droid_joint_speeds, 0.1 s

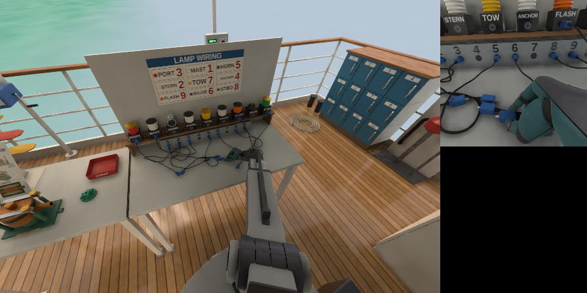R joints 35 70 80 56 -48 -28, 638 -223 18, 27 58 -77, 91 -42 0, 0, tips 13 39 121, 17 63 123, 6 35 83, -8 30 74, -17 31 65. Torso joints 674. Base. Camera 27 134 836, 64 -31 -71, -44 -90 0

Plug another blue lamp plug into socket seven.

[-0.01, 0.12, -0.015, -0.09, -0.03, 0.17, 1.00, 0.000, 0.000, 0.000, 0.000, 0.000, 0.000, 0.004, -0.004, -0.013, 0.000, 0.000, 0.000, 0.000, -0.007, -0.013, 0.000, 0.000, 0.000, 0.00]
